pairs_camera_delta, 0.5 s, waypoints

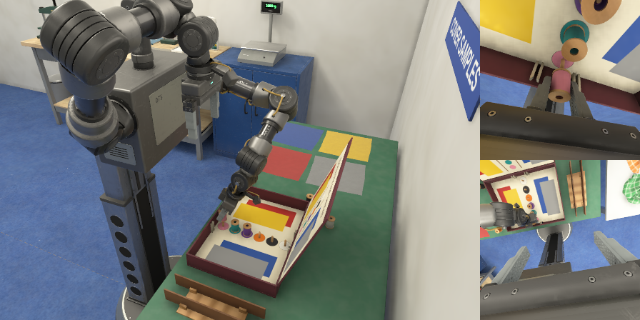R -88 -92 838, 0 83 56, -37 52 -77, 110. L -69 206 1281, -41 69 60, -28 53 -80, 31. Base. Camera 1752, 0 -83 -56

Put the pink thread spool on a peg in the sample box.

R: position x=+0 y=+0 z=+0 | L: position x=+0 y=+10 z=+9 rotation rx=+0.0 ry=+0.1 rz=+0.6 grip=-8 | base forward=+0 left=+0 turn_left=+0.0
